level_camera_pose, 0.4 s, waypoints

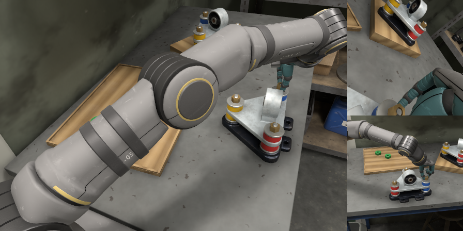R 250 417 561, 0 100 0, 3 0 100, 6, tips 13 26 105, 14 52 105, 6 36 60. Base. Camera 516, -4 67 74, 100 6 0
R562604390500600500503500600006t500500500i500500500m500500500 B500500500

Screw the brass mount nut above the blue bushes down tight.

R562604390500600500503500600013t495496499i505504500m500500499
